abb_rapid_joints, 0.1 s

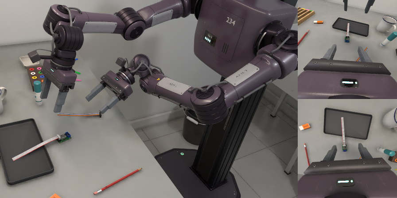R joints 73 0 -17 35 -85 -74 -94, 704 -90 153, 30 5 -95, 16 -99 0, 70. L joints 64 0 -106 86 59 -95 -129, 549 -92 96, 87 14 -48, 16 -99 1, 70. Torso joints 681. Camera 951 664 763, -52 -62 -59, -82 55 14
T_ROB_R: MoveAbsJ [72.8,-0.4,-17.1,35.2,-85.2,-73.6,-93.5], vmax, fine, tool0;
T_ROB_R: g_MoveTo 70.0;
T_ROB_L: MoveAbsJ [63.8,-0.1,-106.4,85.5,59.5,-95.4,-128.5], vmax, fine, tool0;
T_ROB_L: g_MoveTo 69.9;
Set_torso [680.8];

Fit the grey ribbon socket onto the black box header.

Stop;
